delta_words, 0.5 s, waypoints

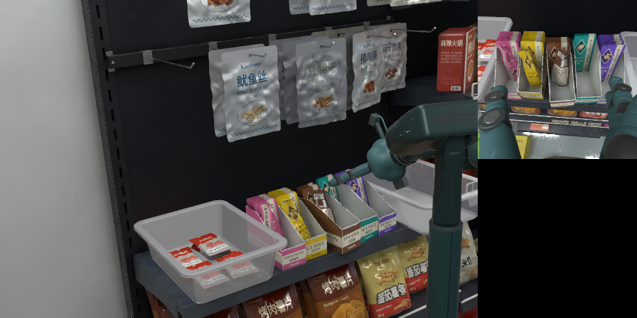R 255 474 1291, -48 53 70, 82 0 57, 126, tips 0 -76 144, 35 103 129, 12 74 147, -12 74 147, -35 103 129. Camera 1785, -2 31 95, 100 7 0

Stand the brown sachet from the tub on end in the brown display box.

done
